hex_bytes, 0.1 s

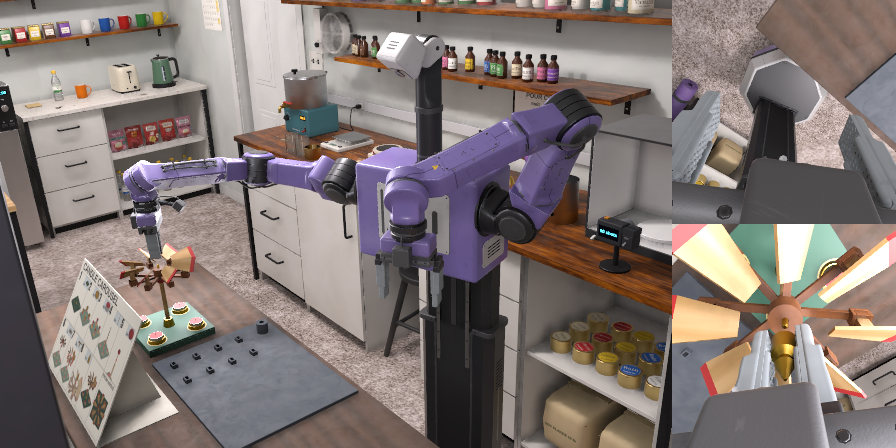R -532 738 1682, 0 100 0, -9 0 100, 19. L 100 629 1165, 0 100 0, -91 0 41, 94. Base. Camera 987, -2 38 93, 100 7 0

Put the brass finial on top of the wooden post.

800800800800800800E7F800800800800800800000800800800
